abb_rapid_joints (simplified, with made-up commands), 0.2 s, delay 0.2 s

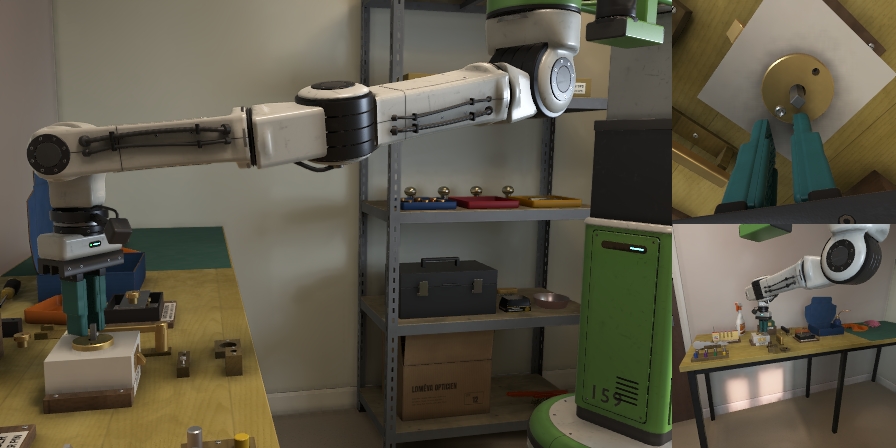R joints -1 78 81 33 -76 -85 34, 957 -225 80, -1 0 -100, 91 41 -1, 17. Torso joints 389. Base. Camera 1176 592 318, -61 -78 -13, -79 61 1
MoveAbsJ [-1.2,78.0,81.0,32.9,-76.3,-85.1,34.1], v10, fine, tool0;
g_MoveTo 16.5;
Set_torso [388.9];
Set_base [0.0,0.0,0.0];

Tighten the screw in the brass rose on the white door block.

MoveAbsJ [-3.4,77.6,81.3,36.3,-75.9,-85.2,33.0], v80, fine, tool0;
Set_base [-0.1,-0.2,-0.1];
